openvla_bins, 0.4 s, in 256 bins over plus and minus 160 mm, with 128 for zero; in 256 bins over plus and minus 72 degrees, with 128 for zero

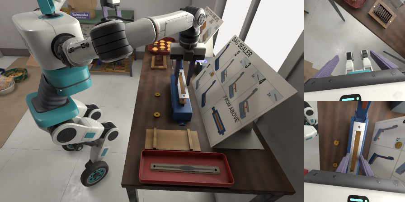R 132 -83 690, -1 75 66, 100 3 -2, 39. L -225 -426 927, -1 75 66, 67 49 -55, 128. Base. Camera 504, 1 -75 -66

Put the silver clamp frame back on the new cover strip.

128 135 134 128 128 128 55 128 128 128 128 128 128 255 128 128 128
